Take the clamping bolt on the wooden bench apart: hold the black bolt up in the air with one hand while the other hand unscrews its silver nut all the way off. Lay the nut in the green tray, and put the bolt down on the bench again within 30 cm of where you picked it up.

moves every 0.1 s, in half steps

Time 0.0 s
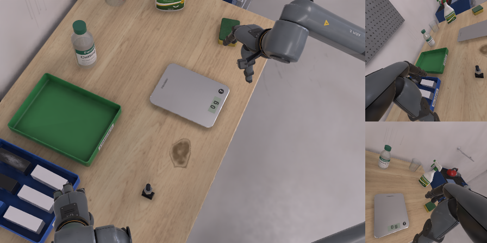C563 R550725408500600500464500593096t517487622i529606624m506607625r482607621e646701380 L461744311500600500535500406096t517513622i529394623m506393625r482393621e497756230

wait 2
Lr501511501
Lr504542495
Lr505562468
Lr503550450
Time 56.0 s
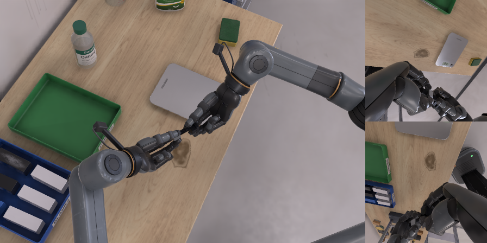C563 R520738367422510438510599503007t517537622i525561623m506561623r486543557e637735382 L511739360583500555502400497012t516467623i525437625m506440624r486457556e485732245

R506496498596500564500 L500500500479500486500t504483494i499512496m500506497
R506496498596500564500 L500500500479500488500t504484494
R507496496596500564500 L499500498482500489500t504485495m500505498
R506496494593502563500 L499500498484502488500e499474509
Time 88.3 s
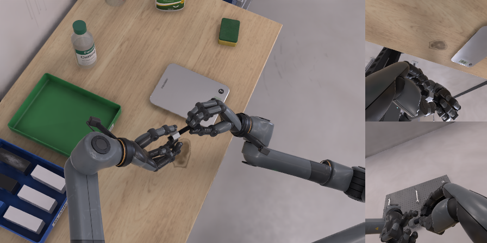C563 R523742368410497456477419553007t517537623i525560624m506560624r486543557e650791350 L511743361583500555480406530034t517479623i526428625m506428625r487460566e483722254

R501500497492500494500
hold
hold
hold
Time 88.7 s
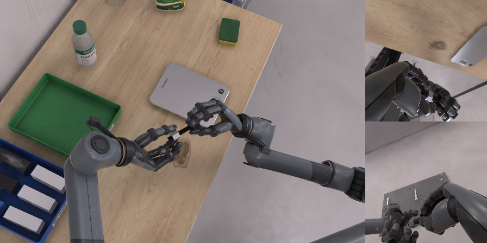C563 R523742368410497456476420554007t517537623i525560624m506560624r486543557e651791350 L510743361583500555480407530034t517479623i526428625m506428625r487460566e483722254

R499498498505502503500 L502498499497500499500t500498500i500503500m500503500
R497500499508504504500 L502498499497500497500t500492500i499508500m500509500
R498500501506502505500 L500500500497500497500t500489500i499511500m500511500
R500500500506500505500 L500500500495500497500t500491501i500505500m500505500
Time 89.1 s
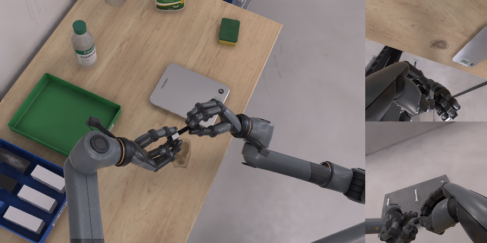C563 R523742368410497458479417551007t517537623i525560624m506560624r486543557e650791349 L510743361583500555479408532017t517471623i525436625m506437625r487460566e483722255

R501498497508500504500 L500500500495500497500t500498501i500505500m500504500
R501500497508500504500 L500500500495500497500t501498499i500504499m500503499
R502500499508500506500 L500498500494500495500t502487495i499510497m500508497r500500498
R500500500511500509500 L500498500491500492500t503477491i499513495m500510495r500500497
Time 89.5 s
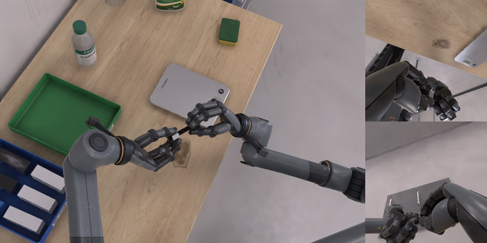C563 R523742368410496458482413546007t517537623i525560624m506560624r486543557e649791350 L510743361583500555476410536012t517468623i525437625m506442623r487460565e482724256

R500500500532500521500 L500500500471500480500t502480493i499512496m500508496r500500497
R501502502558498536500 L498500501444500463500t503483494i499513496m500507497r500500497
R499504504577498551500 L499502503423500449500t503485495i499511496m500506498r500500497
R498506507590498559500 L499502503410500441500t504486496i499511497r500500497
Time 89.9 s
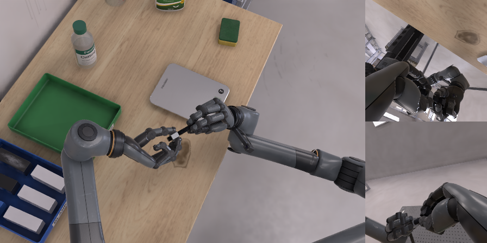C563 R523743368412489454511401503007t517537623i525560624m506560624r486543557e642785355 L510743362583500556453445569011t515468623i525438625m506442623r487460561e481732266

R497504505595498562500 L498502501407502437500t504485495r500500497
R499502503598498563500 L499500498404502436500t504483495i499512497
R499500503598500563500 L499500496404500436500t503484495r500499498
R497496505598500563500 L499500496406500435500t503486495i499511496m500505498r500499498e503520495
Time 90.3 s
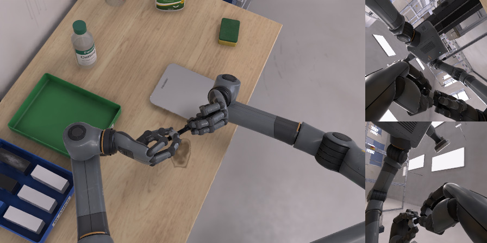C563 R523744368417485446547430447007t517537623i525560624m506560624r486543557e623766365 L510743362583501555445516582011t516468623i525438625m506442624r487459559e481741274

R497496505600498563500 L499500496404500434500t503488497i499509497m500504499
R499494504597498561500 L499500496404500436500t503490497i499508497m500503499r500499499
R499492504597500560500 L499500496406498435500m500502499
R499492504597500561500 L501500496404498436500t503491497r500499499
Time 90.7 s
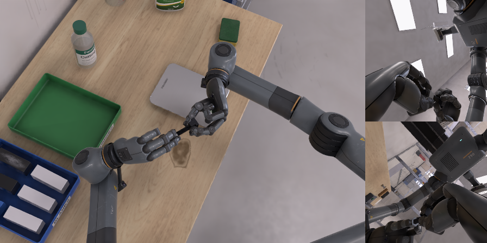C563 R522743369423490436563507423007t517537623i525561624m506560624r486543557e612745368 L510743361584500555471585544012t516469623i525438625m506442624r487458557e481742267

R502492506597500561500 L501500497402498437500i499507498
R504492505598500563500 L501500497402498435500t503488497i499508498
R503492503597500561500 L501500496404498436500t503485496i499509497m500503499e511400448
R504492501597500561500 L501500496404500436500t503484496m500504499
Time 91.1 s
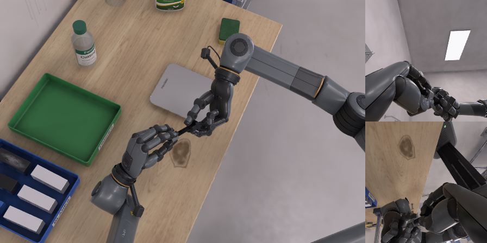C563 R521742369426504433537585464007t517537623i525561624m506560624r486543557e627736378 L510743361584499555522592467012t516469623i525439625m506442624r486458556e483727254

R504492501598502563500 L501500497402500437500t504485496
R506494500596502564500 L503500497402500437500t504487496m500503498
R508494499596500564500 L503498497402500437500t504489497i499508498m500502499
R508496498598500563500 L503500497403500439500t504491497i499507498m500501499
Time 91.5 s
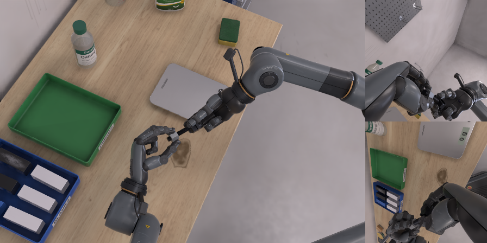C563 R522741369421514440491594533007t517537623i525561624m506560624r486543557e646734384 L510743361584499555553529420012t516469623i525438625m506442624r486458556e491701249

R506496498596502564500e582496506 L501500497408500443500
R505498496593502563500 L499500498413500446500t503492498i499507498
R506500494587500556500 L502500499424500451500t503491498i499508497m500503499e561434500
R506500494577500551500e538532494 L502500499435500460500t503488496i499510496m500505498e541462496
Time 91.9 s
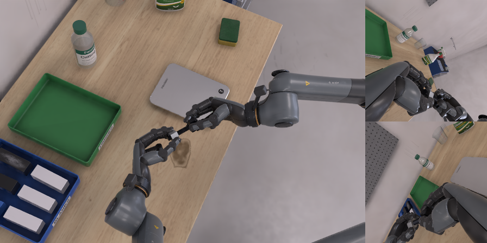C563 R522741369415515450459542581007t517537623i525561624m506560624r486543557e659733384 L510743361583498555550460423012t517468623i525437625m506441624r486458556e505682248

R505498494546500534500e521542493 L499500498459500475500e521482493
R503498497517500514500
R501500497 L497502499496500499500t503485495i499512496m500506497
Lt503483495i499513496m500507498
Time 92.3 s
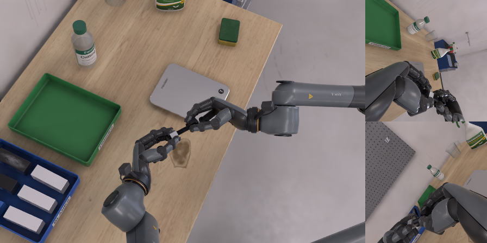C563 R522741369414513452456525586007t517537623i525561624m506560624r486543557e662738384 L510743361583499556547447429012t517468623i525438625m506442624r486458556e507680247

Lt503482494m500507497
L501502497t503485496i499511497m500505498
R504500499497500499500 L501502497501500504500t501495499i500504499m500502499
R502500499492500496500 L499502498506500505500t500501500i500499500m500499500
R500498500479500488500 L499500498516500512500t500501500m500499500
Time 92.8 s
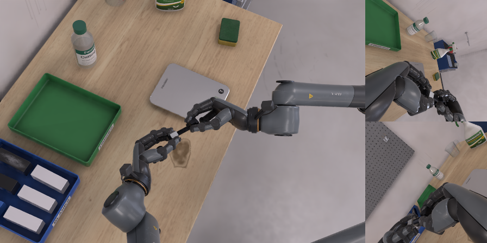C563 R523741369414513451456528585007t517537623i525561624m506560624r486543557e662738384 L510743361583500556548449428013t517469623i525437625m506441624r486458556e507680247

R501498502464502478500 L499500498529500520500t500502499i500499499m500498499
R499500504442502462500 L502500499548500531500t500502499i500499499m500497499
R497502505421500450500 L504500499561500541500t500505500i500495499m500493500r500500501
R497500505410498442500 L503500501575500550500t500509501i501492500m500487501r500501505
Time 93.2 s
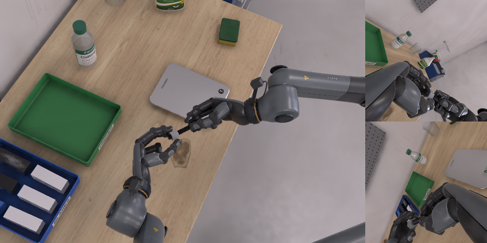C563 R523741370417515447470569566007t517537623i525561624m506560624r486543557e657732384 L510743360583500555555486417021t517472622i525433625m506436624r486458556e500689244

R497502503408498441500 L501502502585500557500t500507501i501492500m500487501r500503506
R497502503408498441500 L501502502590500559500i500497500m500490500r500502507
R496502501408500441500 L500502500591498561500m500499500r500501505
R498502501408500441500 L500502500590498559500m500503500r500500504
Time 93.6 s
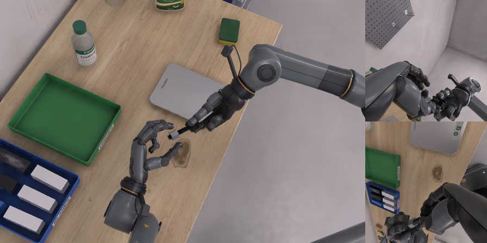C563 R522742370423511437509599506007t517537623i525561624m506560624r486543557e643732383 L510743361583500555545559433037t517479623i526426625m506424624r487460564e488707249

R499504498405500440500 L503502501593500561500i500501500
R499506498406500442500 L503502501591502561500
R499506498406500442500 L503502501591500561500
R501506497408498441500 L501500502591500561500
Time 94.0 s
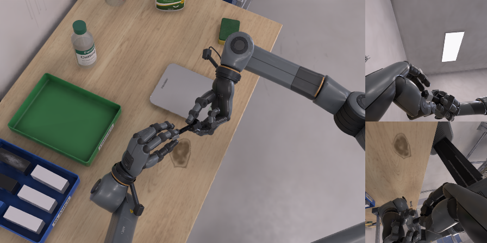C563 R522742370425501434544575451007t517537623i525561624m506560624r486543557e625737377 L510743361583500556512597481035t517479623i526427625m506427624r487460566e482728258

R503506495408498441500 L503500501591500561500
R502506493408500441500 L503500501591502561500
R504504492408500441500 L501498502590502559500e500524552
R504504492408500441500 L501498502588500560500
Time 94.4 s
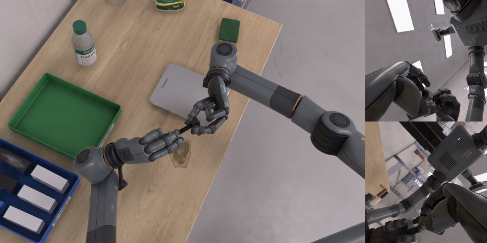C563 R523743370423490438563495423007t517537623i525561624m506560624r486543557e613746368 L510743362583499555465577553035t517479623i526427625m506427624r487460566e481739269

R506502492406500442500 L503498501591500561500
R506500492408500441500 L502498499591500561500
R506498494408500441500 L500496500589498562500
R506498494408500441500 L499496498589498562500
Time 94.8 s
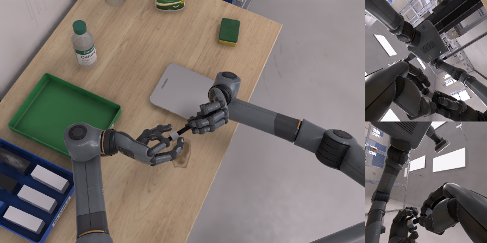C563 R523743369418487445547430446007t517537623i525561624m506560624r486543557e625767365 L511743362583499555446517582035t517479623i526427625m506427624r487460566e481737273

R506496492408502443500 L501496497589500562500e499458469
R506494492408502443500 L501498497591500561500
R505494494408502443500 L501498497588500560500
R503494495408502441500 L501498497586500559500
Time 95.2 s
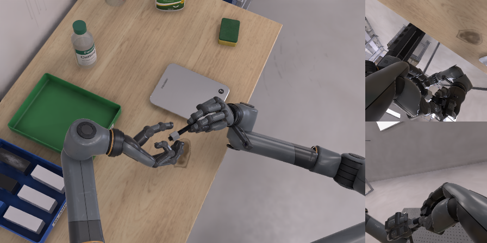C563 R523742369412490454508401507007t517537623i525561624m506560624r486543557e643786356 L510743362583499556455440566035t517479623i526427625m506427624r487460566e481727264

R503494495413502444500 L501498496580500552500e523412428
R503496497444502463500 L501500497551500534500
R503498497479502486500 L502500499517500514500
hold
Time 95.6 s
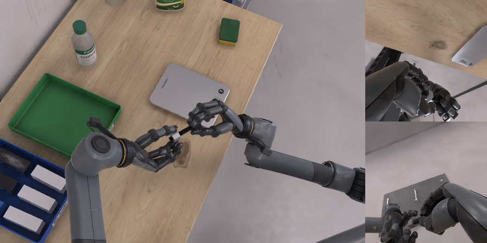C563 R524742368410497457477419554007t517537623i525561624m506560624r486543557e651791350 L511743361584500555481406529035t517479623i526427625m506427624r487460566e484715254

hold
hold
hold
R503496497 L503496497
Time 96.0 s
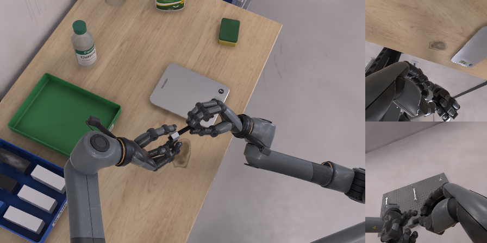C563 R523742368409498458477420555007t517537623i525561624m506560624r486543557e651792349 L510743362584500555481407530035t517479623i526427625m506427624r487460566e484715255

R501496497t502523491i500488496m500489494 L501496497
hold
hold
L501500497502500499500
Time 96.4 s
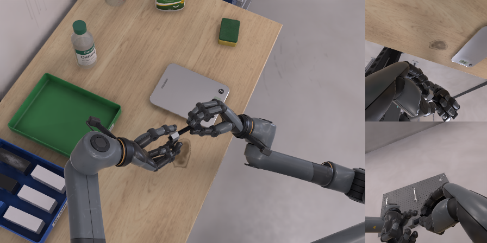C563 R524741368409498458477420555007t516536623i525560624m506560623r486543557e651792349 L510743361583500555480407530035t517479623i526427625m506427624r487460566e485714254

hold
R500500500503500501500 L500500500499500498500t500496500i500505500m500505500
R501502502505498503500 L499502503497498497500t500490500i499511500m500510500
R501502502506498505500 L499502503495498497500t500489500i499511500m500511500
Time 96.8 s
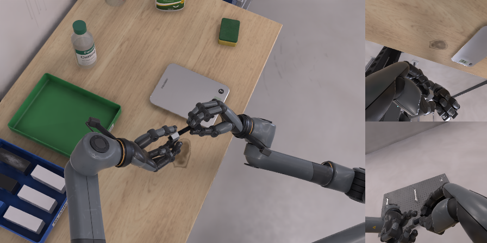C563 R524742368410498457477418553007t516536623i525560624m506560623r486543557e651791350 L510743361583499556479407530026t517475623i525432625m506432625r487460566e484714254

R501500502506500505500 L501500502495500497500t501495499i500503499m500503499
R500498500506500505500 L502498499494500495500t502487496i500506498m500506497r500499498
R499500498508500504500 L502498499494500495500t503477491i499511496m500510495r500500497
R501500497508500506500 L500500500494500495500t503475490i499513495m500512495r500500497
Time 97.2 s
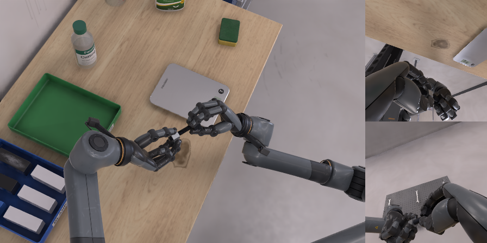C563 R524742368410497457479416550007t516536623i525560624m506560623r486543557e651791351 L510743361583499556477409533014t517468622i525437624m506437623r487460565e484716255

R500500500508500506500 L500500500495500497500t502478492i499513496r500500497
R501500502519500513500 L500500500484500490500t501485495i499509497m500508497r500500497
R500502500543500528500 L500500500463500476500r500500497
R499504503566500544500 L498502501444502463500t502484495r500500497
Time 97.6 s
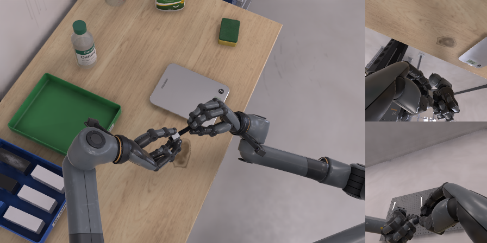C563 R524742368410494456490406533007t516536623i525560624m506560623r486543557e648789353 L511743361583500556468417546013t516467622i525438624m506438623r487460561e482722259

R497506505582500554500 L497502503430502453500t503483494i499509497m500509497
R498506507593498561500 L499502503422500447500t503480493i499511497m500510496r500499498
R497502505598498563500 L500500500422500447500t503477491i499512496m500512495r500499498
R499500503598498565500 L499498496422502447500t504476490i499513495
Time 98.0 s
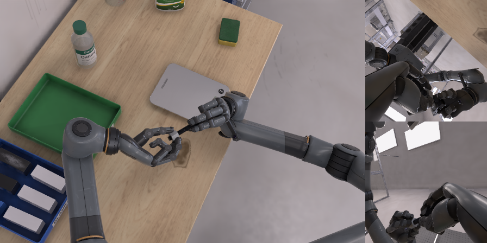C563 R523743369415486449532410470007t517536623i525560624m506560623r486543557e631774363 L510743362583500556447469579012t516467622i525438624m506438624r487459558e480733271

R499500503598500563500 L499498496422502447500r500499499e503528522
R498498507597500561500t503524490m500490495 L499500496422500447500
R498496507600500563500 L499500496420500446500
R500494506597500561500 L499500496420500448500
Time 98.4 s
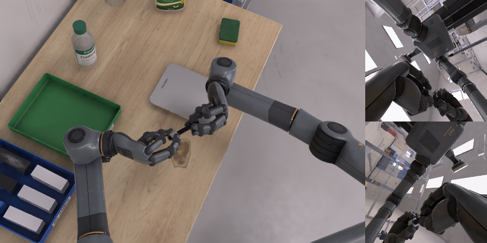C563 R523744369421486441560464428007t517537623i525561624m506560623r486543557e614751366 L510743362583500556447530579012t517467622i525438624m506438624r487458557e481739273

R500492506599500561500 L499500496420500448500
R502492506597500561500 L501500496422500447500e499488465
R504492505598500563500 L501500496420500446500
R503494503600500563500 L501500497420498446500
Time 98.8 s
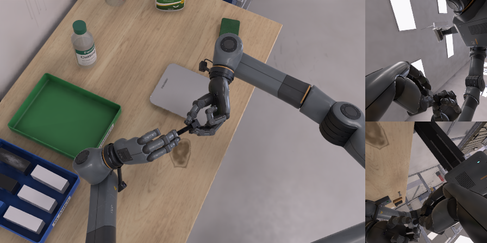C563 R522743370425497434554555436007t517537623i525561624m506560623r486543557e620739375 L510743361584500555476589537012t517466622i525438624m506438624r487458557e481737266

R503492503600500563500 L499500496420498446500
R504492501597500561500 L499498496420500448500
R506494498597502561500 L501498496420500448500t503477491m500512494r500499499
R506494498598502563500 L501500496420500448500
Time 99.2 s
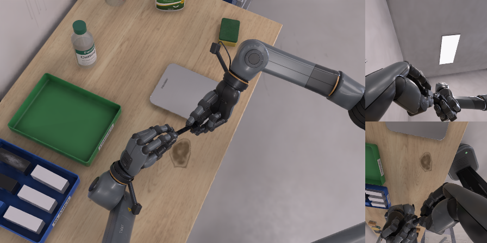C563 R522742370424508435521597487007t517537623i525561624m506560623r486543557e639734382 L510743361584499555510599486012t517467622i525438624m506438624r487458557e482726256

R508494498596500564500 L501498497421500450500
R508494498598500563500 L501498497419500448500
R509496495598500565500 L501498497419500448500
R508496493593500563500 L501498496419500448500t504478491i499511496
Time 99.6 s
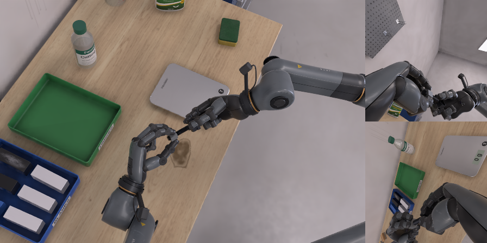C563 R522741370418515445472573562007t517537623i525561624m506560623r486543557e656734384 L510743361584499555546557432012t516467622i525439624m506438624r486457556e488707249

R508498493583500557500 L501498496421500450500
R508500493575498552500e534558489 L499498498424500453500e555420476
R508502493575500552500e524606478 L499500498427500454500
R507500496565502545500e516608472 L499500498440500464500
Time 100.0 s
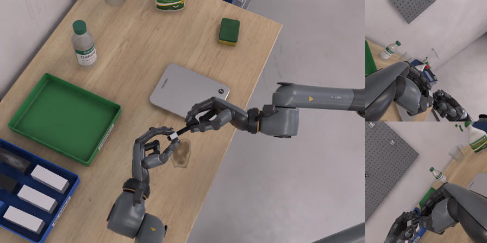C563 R523741369413512453454511588007t517537623i525561624m506560624r486543557e663745382 L510743360583498555555493417012t516467622i525439624m506438624r486457556e499690245

R506498498535500525500e509564481 L499500498469500482500
hold
hold
L499500496499500503500
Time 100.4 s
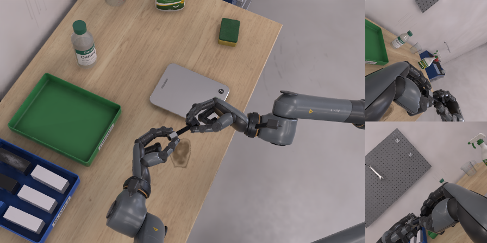C563 R523741369412511455454492588007t517537623i525561624m506560624r486543557e663753380 L510743361583498556554477419012t516467622i525439624m506438624r486457556e502687244

R506496498
R508496498499500503500 L501500497
hold
hold
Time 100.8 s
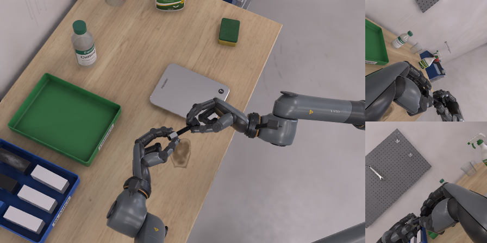C563 R523741369411510455454491588007t517537623i525561624m506560624r486543557e663753380 L510743360583499556554477419012t516467622i525439624m506438624r486457556e502687244

R504498499496500499500 L499500496501502504500t502486496i499507498m500508497
R504498499491500497500 L499500498507502508500t500498500i500501500m500502500
R504496501475500487500 L501502497520500517500t500501500i500499500m500499500
R503496501459500477500t504524490i500487495 L501500497538500528500t500501500i500499500m500499500
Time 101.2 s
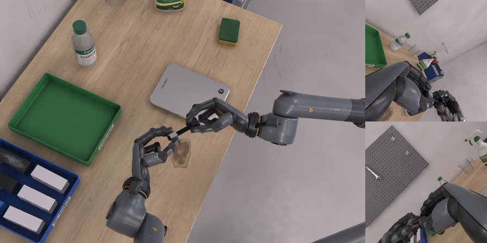C563 R523741369412511454454501589007t516537623i525561624m506560624r486543557e663750381 L510743360583499556555485418015t516468623i525438624m506436624r486457556e501688244

R500496500445500467500 L502500499562500543500t500502499i500498499m500498499
R498496501434500458500 L502502499581500556500i500498499m500498499
R499496503422500451500 L502502499590500559500t500509500i501492500m500492500r500501503
R499496503413500446500 L503502501590500559500t500509501m500491500r500502506
